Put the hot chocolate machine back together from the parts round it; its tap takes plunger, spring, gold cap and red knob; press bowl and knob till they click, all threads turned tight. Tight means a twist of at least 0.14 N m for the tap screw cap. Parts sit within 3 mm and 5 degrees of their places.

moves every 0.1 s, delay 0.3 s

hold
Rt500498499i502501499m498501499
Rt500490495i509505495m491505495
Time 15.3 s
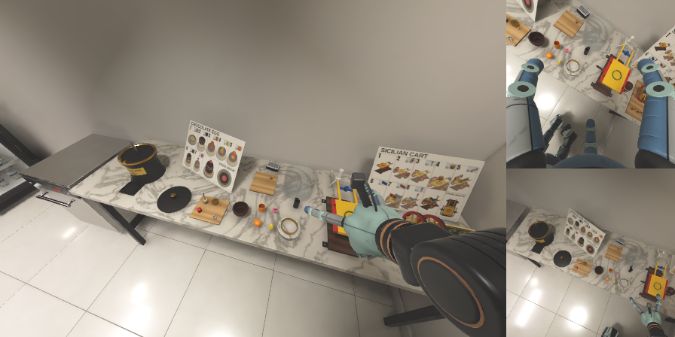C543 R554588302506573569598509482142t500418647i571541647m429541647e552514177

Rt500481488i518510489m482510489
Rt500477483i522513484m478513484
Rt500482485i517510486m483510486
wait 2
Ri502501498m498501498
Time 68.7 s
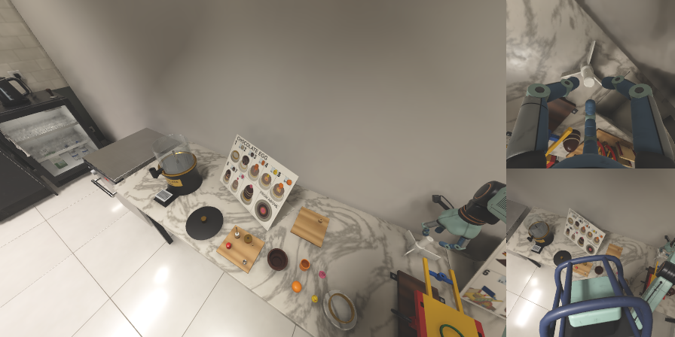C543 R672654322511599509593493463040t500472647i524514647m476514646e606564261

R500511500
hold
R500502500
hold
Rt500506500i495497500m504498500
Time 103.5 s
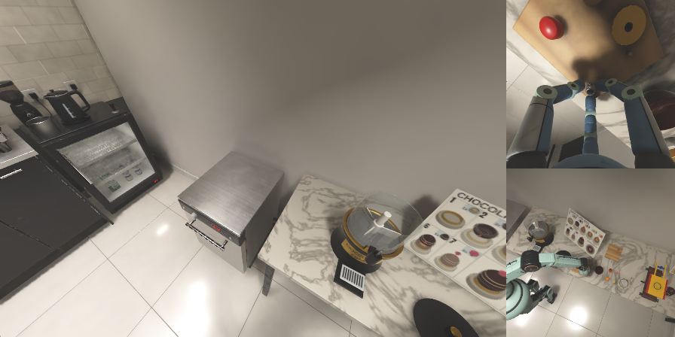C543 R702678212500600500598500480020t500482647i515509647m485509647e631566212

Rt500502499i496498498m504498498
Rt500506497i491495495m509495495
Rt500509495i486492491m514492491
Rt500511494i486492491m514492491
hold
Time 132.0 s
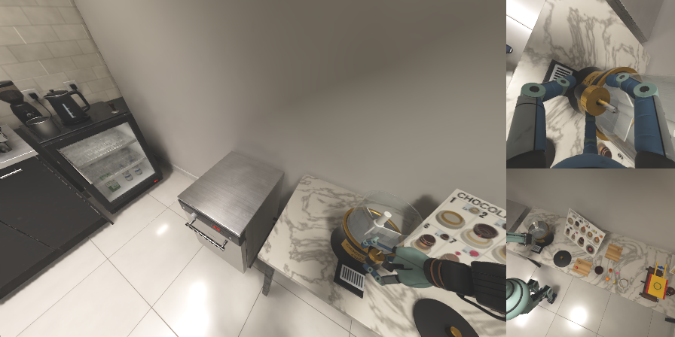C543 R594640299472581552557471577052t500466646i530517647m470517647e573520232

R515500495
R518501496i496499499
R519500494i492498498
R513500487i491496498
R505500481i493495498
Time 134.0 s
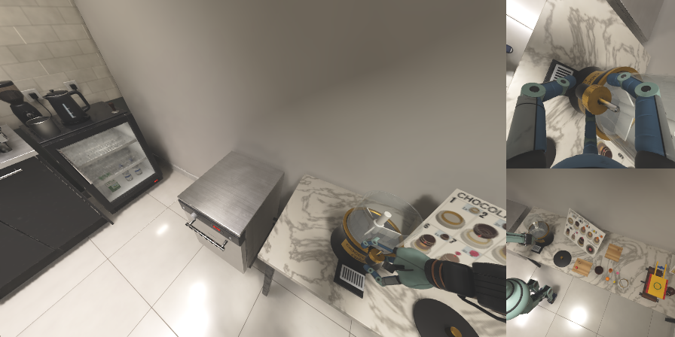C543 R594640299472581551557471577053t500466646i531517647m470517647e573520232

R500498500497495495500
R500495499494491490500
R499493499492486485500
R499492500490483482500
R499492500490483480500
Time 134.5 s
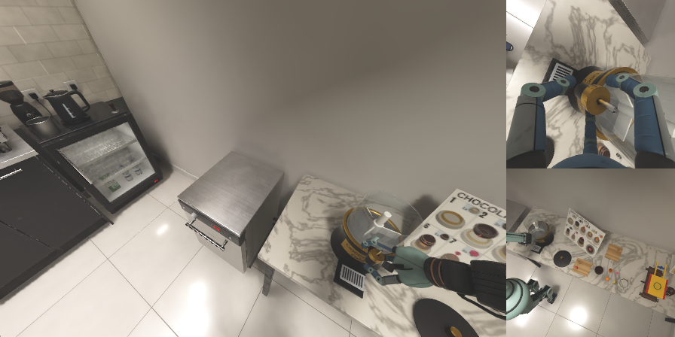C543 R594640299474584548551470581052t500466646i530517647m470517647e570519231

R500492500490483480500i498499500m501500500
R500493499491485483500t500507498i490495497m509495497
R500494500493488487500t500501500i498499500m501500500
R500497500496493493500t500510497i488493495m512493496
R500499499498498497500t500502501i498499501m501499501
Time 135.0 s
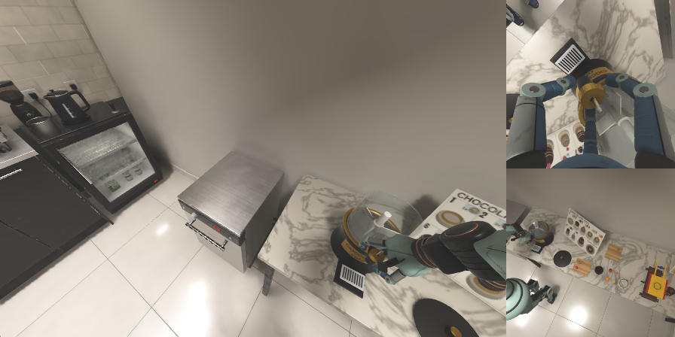C543 R594636298494596526514475596051t500466646i529516647m471517647e563516228

Rt500510501i498499501m508496501
Rt500501500i496498499m503498500
Rt500514493i479488489m520489489
Rt500520488i471483481m527484481
Rt500521489i471483481m527484481
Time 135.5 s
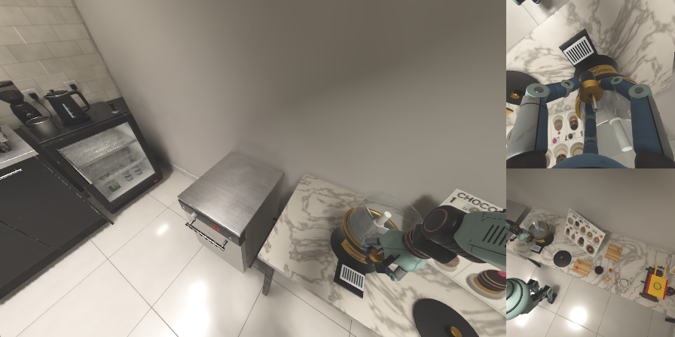C543 R594634298501598521504479598034t500475647i522513646m479512646e561516228

Rt500519491i473484483m526485483
Rt500517491i475485484m524485484
Rt500521489i471482480m528483480
Rt500524487i468480476m531481476
Rt500527484i465479472m534479472
R500499500500501500500
R500499500501507500500t500526485
R500499499501514500500t500524487i468480475m532481475
R499499499500517500500t500525486i467480474m532480474
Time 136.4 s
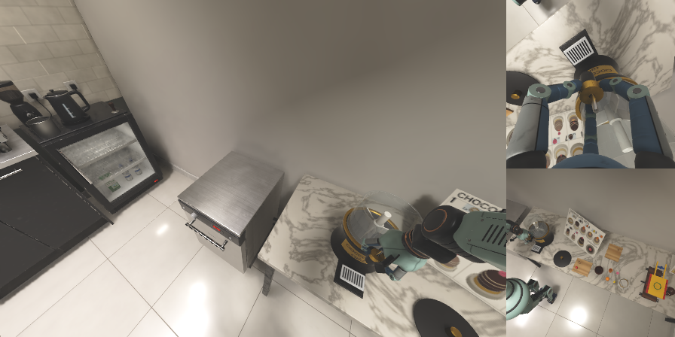C543 R594635298501598520504480598029t500478644i519512645m481511645e561516228

R499499500500518500500t500526485i464480472m532478473
R499499500501518500500m532477473
R499499500501518500500
R499499500500517500500
R498499500500517500500i463482472m531476473
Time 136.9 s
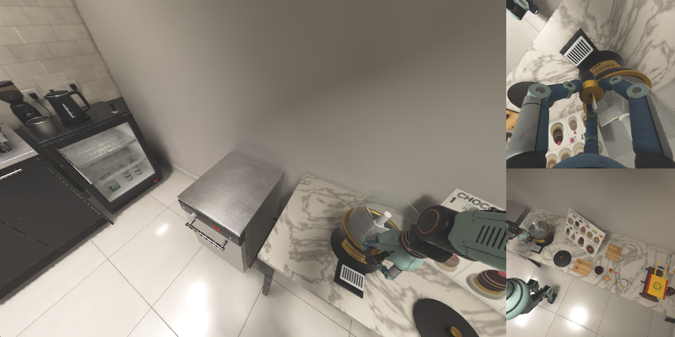C543 R594635298506598520527480594029t500478644i521510645m483513644e561516228

R498499500500513499500
R499499500501509499500m530475473
R499499500501507500500
R499499500500506500500i462484472m529473473
R500500500500498500500
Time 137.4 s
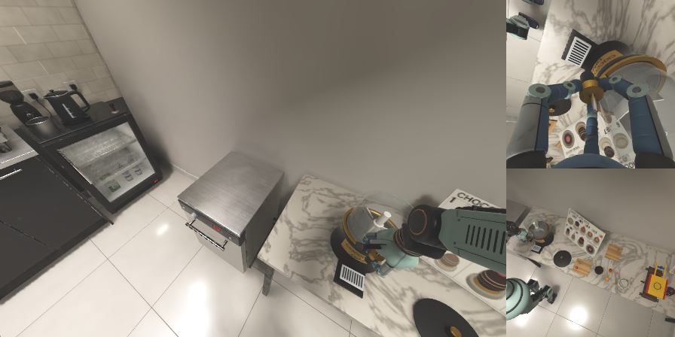C543 R594635298511598517554479582029t500478644i521509645m483514644e560516228

Ri461486471m529472472
hold
Ri461485471m532478473
hold
Rt500516492i474489485m522487486
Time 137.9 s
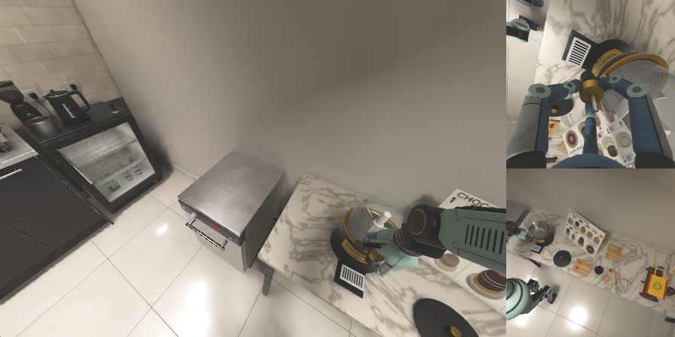C543 R594635298511598517555480581029t500478644i521509645m481509644e560516228

Rt500503499i495498498m504497498
Rt500498500i501501500m499501500
Rt500497500i502502500m497501500
hold
Ri500501500
R500497500
R500489500
R500477500500501500500t500497502i498501500m502502501
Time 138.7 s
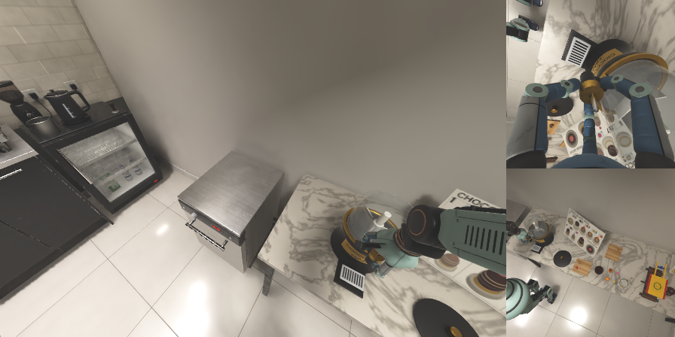C543 R594635298511598517555479581035t500474644i524511645m477510644e560516228

R500464500500502500500t500511497i481491492m518493493
R504457497500504501500t500524489i467483479m532484480
R516461487499506502500t500530484i464481474m535481474
R530469478499509502500t500489505i514509507m485509507
R540483470499511503500i518513511
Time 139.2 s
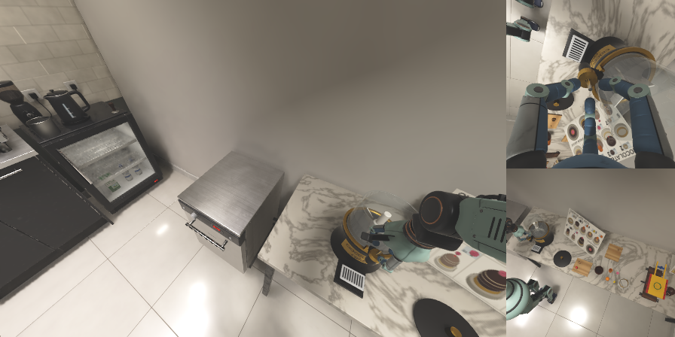C543 R594622298512598517557479579021t500478644i515508642m486508642e557514222

R545495465499512503500
R547501464499513503500
R546506464498514503500
R546512464498515503500m499501501
R545517466498515502500
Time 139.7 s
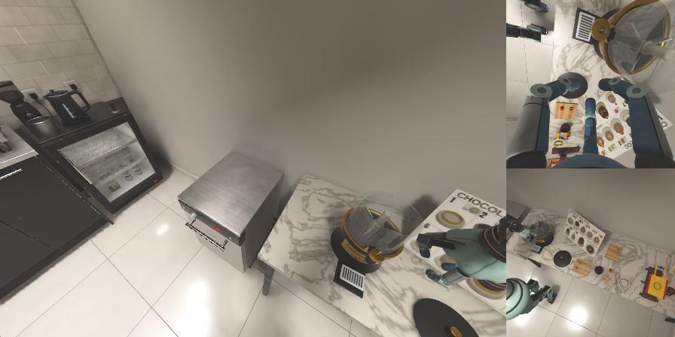C543 R613611283509599515572483567034t500474646i521512646m479512646e555512215

R544523466498516502500
R543528467498516503500
R541532469498516503500
R540535470497516502500
R539536470497515502500
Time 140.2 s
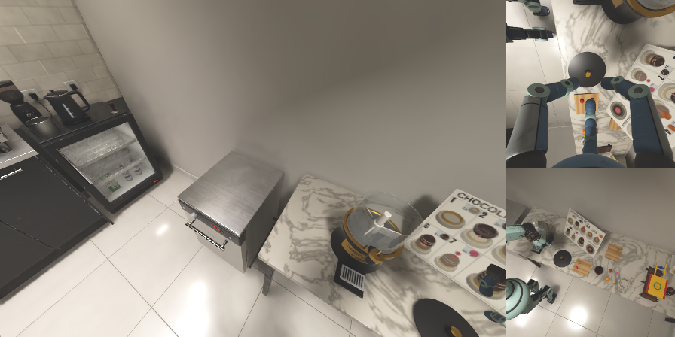C543 R640621261505599510590491542038t500473646i523513647m477513647e570516221

R539537471497515501500
R538537471498515501500
R538537470498514501500
R539538470498513501500
R537538472498511501500
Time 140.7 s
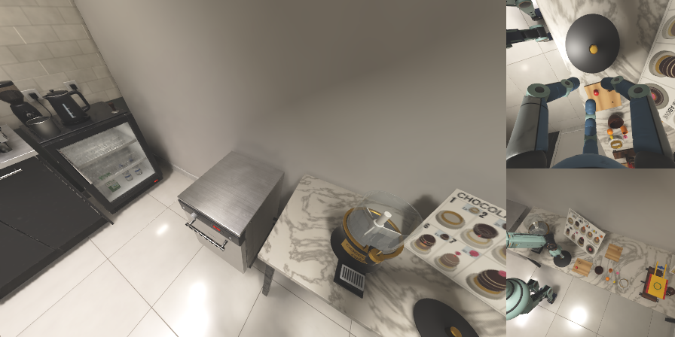C543 R659638247503600505598497517038t500473646i523513647m477513647e587524224

R534538475498510500500
R528536479498508500500
R520534484498505500500
R513529491499502499500
R506522496500501499500
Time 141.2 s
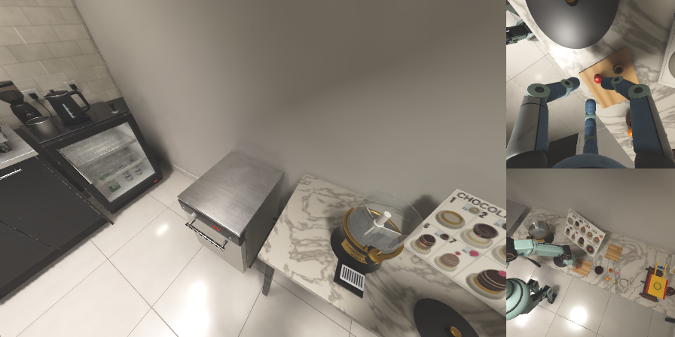C543 R680660230500600501600500494038t500473646i523513647m477513647e613542221

R501514499
hold
hold
R500500500
hold
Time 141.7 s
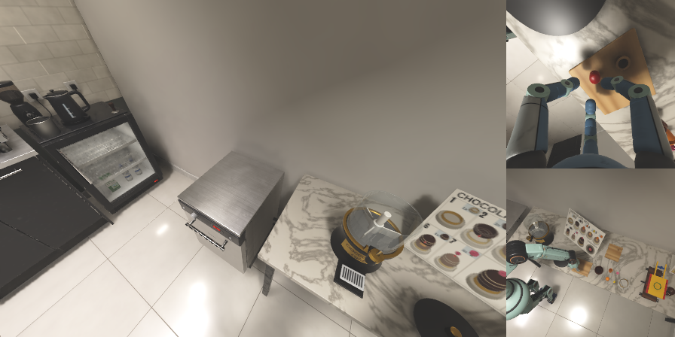C543 R683670227500600501600500492038t500473646i523513647m477513647e619549221

hold
R502505503
R504511504
R504517503
R502520502499500500500
R501516501
R500511501500500500500
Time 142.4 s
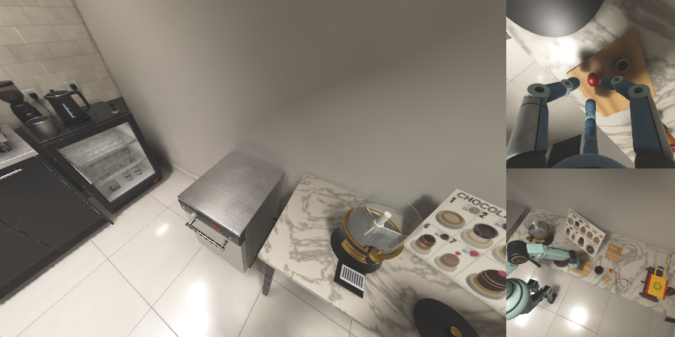C543 R684673228500600501600500492038t500473646i523513647m477513647e621553221

R499506500
hold
hold
Rt500505500i496497500m505497500
hold
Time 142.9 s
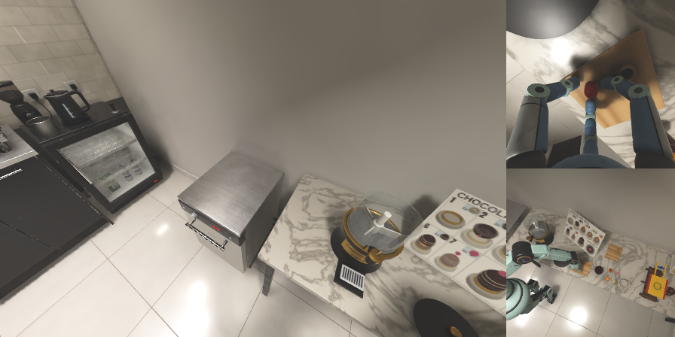C543 R684680229500600500600500492038t500473646i523513647m477513647e623556222

Ri495497500
Rt500505500i495498500m505497500
Rt500504500i495498500m505497500
Rt500505500i495497500m505497500
Rt500505500i495497500m505497500
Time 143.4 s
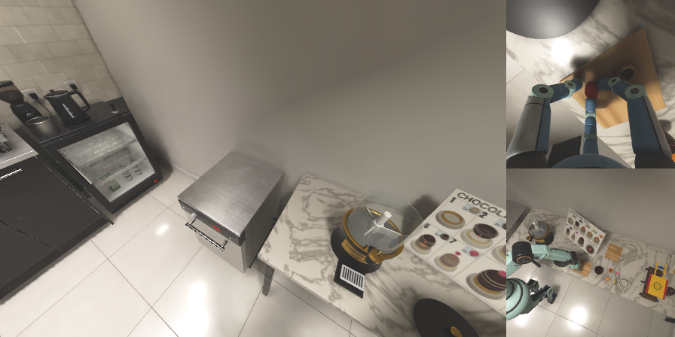C543 R684680229500600500600500492028t500477646i519511647m481511647e623556222

Rt500504500i499500499m501500499
Rt500501500i497499499m503499499
Rt500508496i487493493m513493493
Rt500515491i478487486m522487486
Rt500520488i473484480m528484480
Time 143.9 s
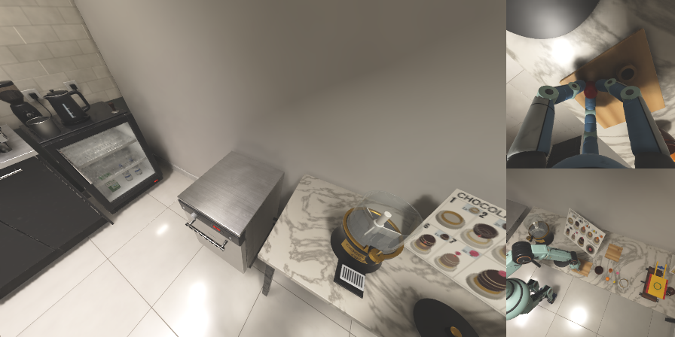C543 R684680229500600500600500492019t500483647i515509647m485509647e623556222

Ri473485481m527485481
Ri474485482
hold
hold
R500490501
R497480503
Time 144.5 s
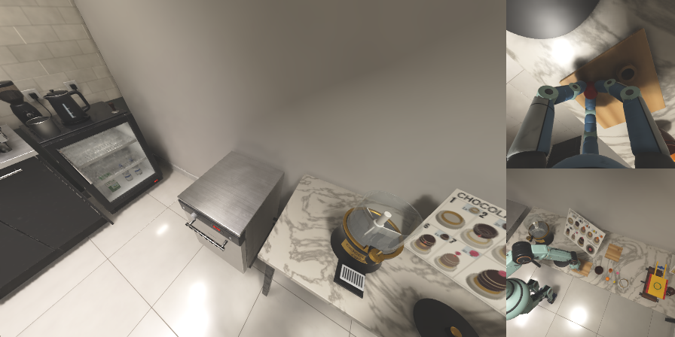C543 R684680229500600500600500492015t500485645i514508646m487507646e623556222

R487470509500497500500
R476463516500494500500
R466461523500491500500
R460462528500488500500
R457464530500485501500
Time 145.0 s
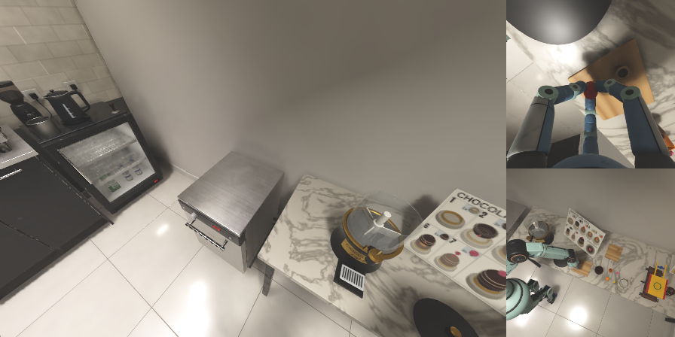C543 R681670232501600500600499495015t500485645i514508646m487507646e619550223

R456466531500484501500
R455467531500483501500
R456468530500482501500
R455468531500481501500
R455469531500480501500
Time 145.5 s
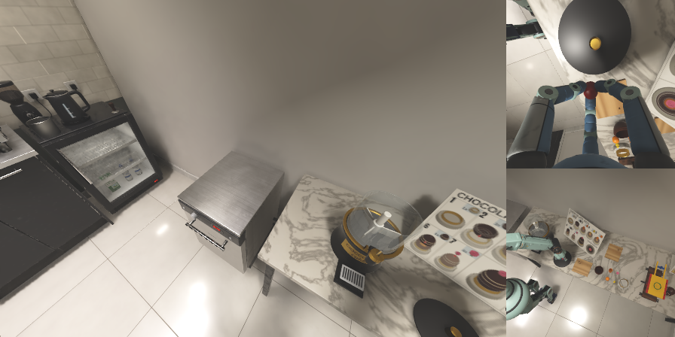C543 R658650247501600500598499520015t500485645i514508646m487507646e598531227

R454470532500480501500
R453471533500480501500
R453472534500481501500
R453474534500482501500
R453475533500483501500
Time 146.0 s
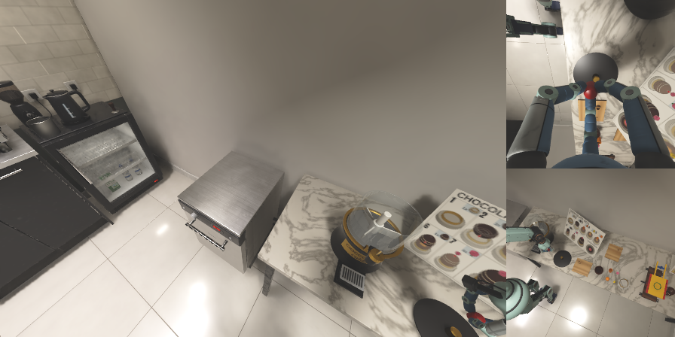C543 R631632266501600500582499557015t500485645i514508646m487507646e572518227

R453475533500484501500
R454477534500486501500
R457479534500488501500
R465485533500491501500
R475492529500494501500
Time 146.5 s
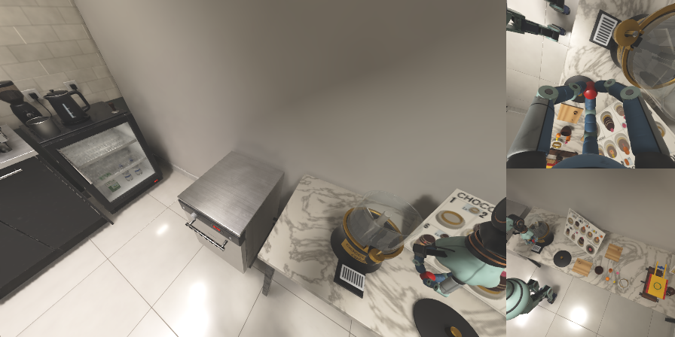C543 R608619282502600500563499578015t500485645i514508646m487507646e561514223

R488500522501497501500
R498505514501499501500
R501505507
hold
Ri474486483
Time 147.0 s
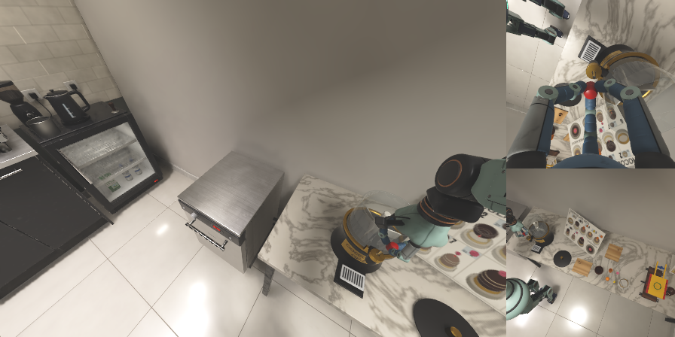C543 R594615297501600500553500585015t500485645i514508646m487507646e560515227

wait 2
R500501500
R499504500
R499509500500499501500
R500513500
R500514500500500500500
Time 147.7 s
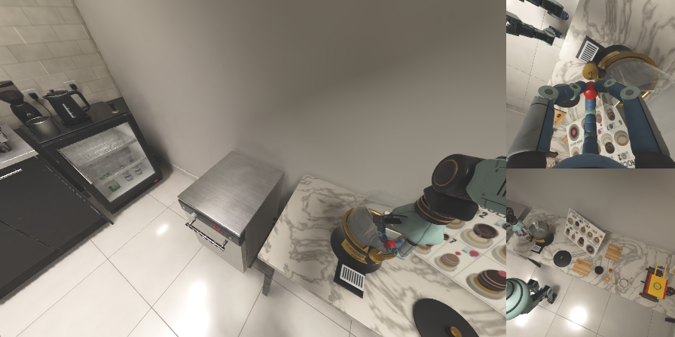C543 R594616298500600500553500585015t500485645i514508646m487507646e560515228

R500512500
R500510499
R500508500
hold
hold
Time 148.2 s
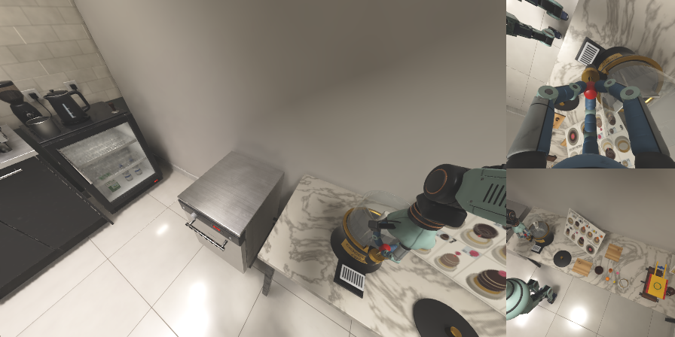C543 R594622298500600500552500585015t500485645i514508646m487507646e561516230

hold
R500505499t500528481i463480468m537480467
R500509500t500535473i457476454m543476453
R500511500t500536472i456476452m543475452
R500514500
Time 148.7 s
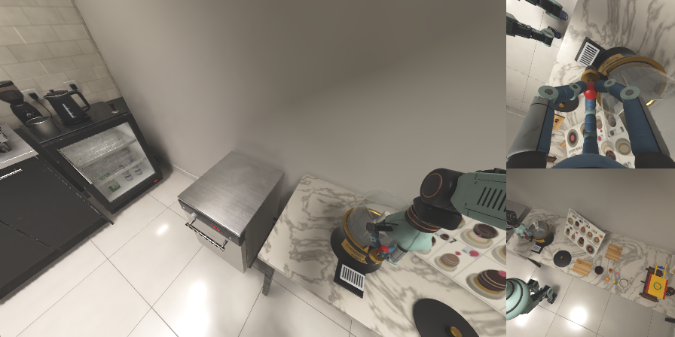C543 R594624298500600500552500585015t500485645i514508646m487507646e562517231

R500513500i457475453
hold
hold
R500507500
R500503500
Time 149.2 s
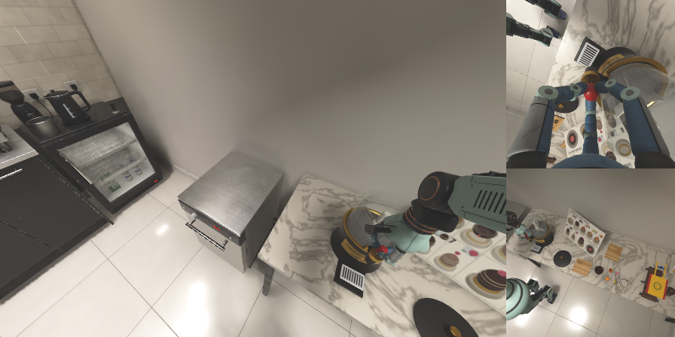C543 R594625299500600501552499585014t500486644i513508645m487508645e562517232

R500501501
R500499500
R500499500
Rt500528482i464478468m536479468
Rt500510495i485491492m515491492
Rt500499500i501500500m499500500
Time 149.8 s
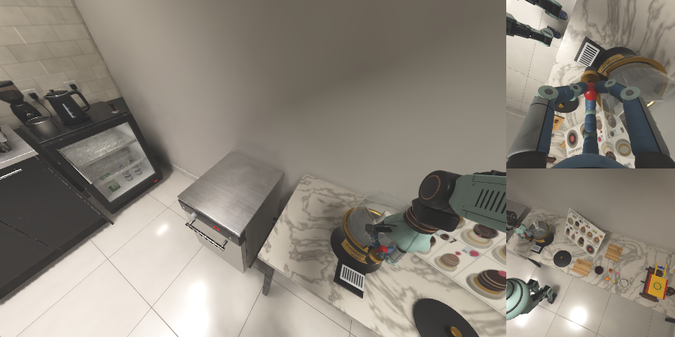C543 R594625298500600500552500585014t500486644i513508645m487508645e562517231

Rt500497500i502502500m498501500
Rt500496499i503503499m496502499
Rt500492501i506504500m493504500
Rt500492501i507503500m493505500
Rt500495502i505502501m495503501
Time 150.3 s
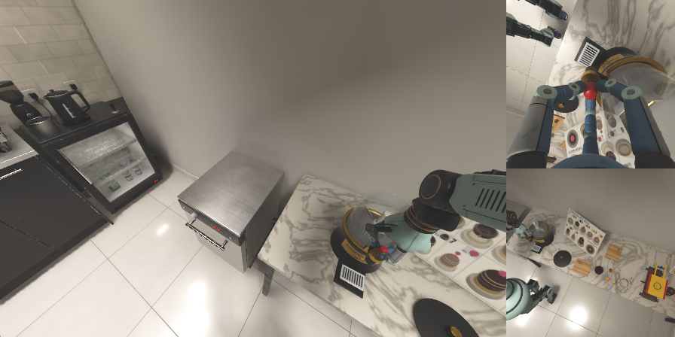C543 R594625298500600500552500585019t500483645i515509646m485508646e562517231

R500499500m498501501
R500491500
R501482499500501499500
R508475493503506498500m501500500
R517475485507512496500t500495500i504502500m497502500
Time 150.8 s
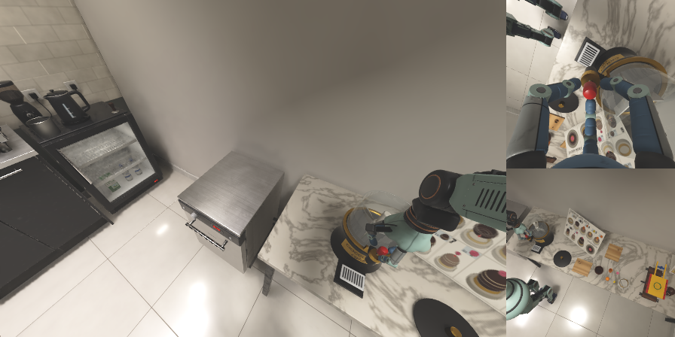C543 R594625298500600500552500585035t500475646i522513646m478513647e562517231

R530487474510521494500
R540501466512530493500t500496500
R543512464513534493500
R541519465513535493500
R538527468513535494500
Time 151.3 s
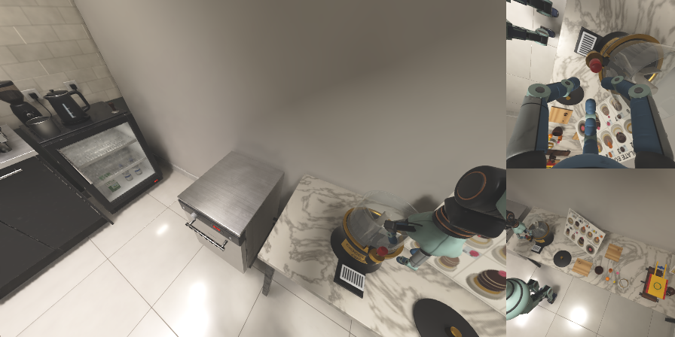C543 R604614290508599511571486569041t500471647i525514647m476514647e556512218

R536534470514536495500
R534540472513535496500
R532544473513534497500
R531547474512532497500
R529549475512529498500
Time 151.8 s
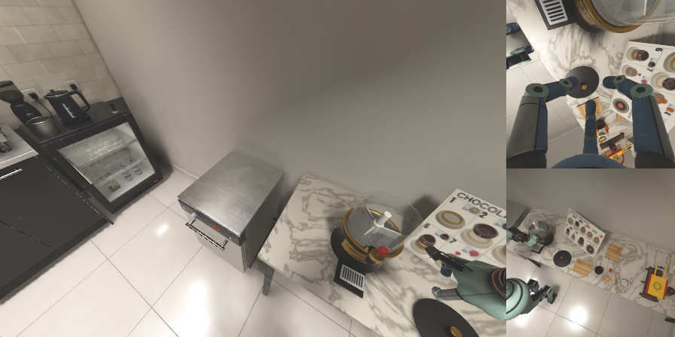C543 R626628273530593523595468505043t500470647i526515647m475515647e559513218

R528549477510526500500
R526547479508522500500
R520543485506515500500
R514536491503509501500
R508526496501505501500
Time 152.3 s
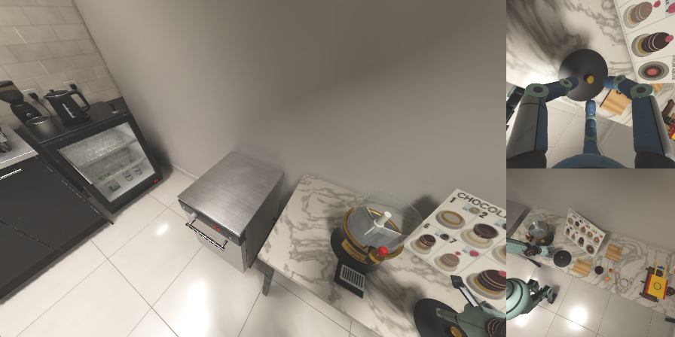C543 R642653260544587522581472449043t500470647i526515647m475515647e582523230

R504517499
R501509500
hold
R500501500
hold
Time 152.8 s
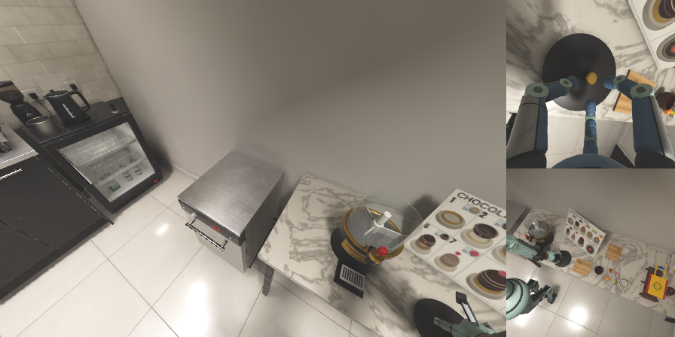C543 R648668256546587520575475438043t500470647i526515647m475515647e593531235

hold
hold
R502506501
R505512503
R509516504
R510518504
